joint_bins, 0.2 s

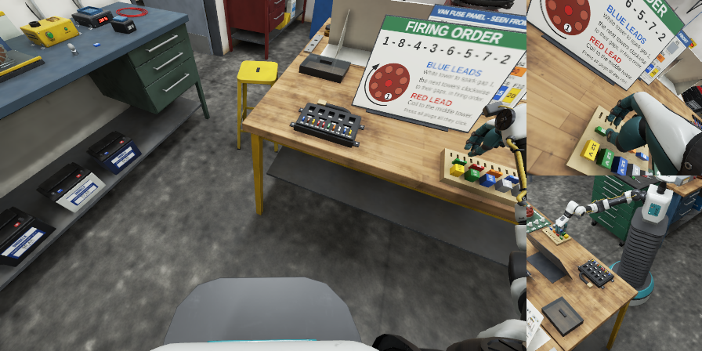R joints 31 56 80 40 -76 19, 507 -628 85, 0 0 -100, 87 -49 0, 11, tips 15 35 123, 23 61 124, 6 61 124, -10 40 64, -21 39 58. Torso joints 301. Base. Camera 101 -7 531, 59 0 -81, -1 -100 0

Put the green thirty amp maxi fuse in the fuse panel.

127 128 128 128 129 128 14 128 125 129 128 129 128 128 129 128 128 128 129 128 128 128 128 128 128 128
